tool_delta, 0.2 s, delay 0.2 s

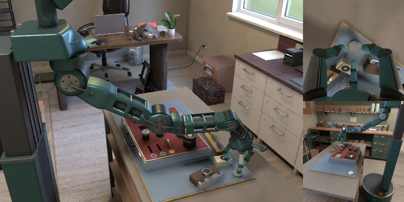R 350 828 1038, 0 100 0, -92 0 -38, 51, tips 0 -34 152, 29 17 153, -30 17 152. Base. Camera 885, -1 45 89, 100 1 0

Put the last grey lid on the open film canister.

R500500503500500500499t500500501i500500500m500500500 B500500500
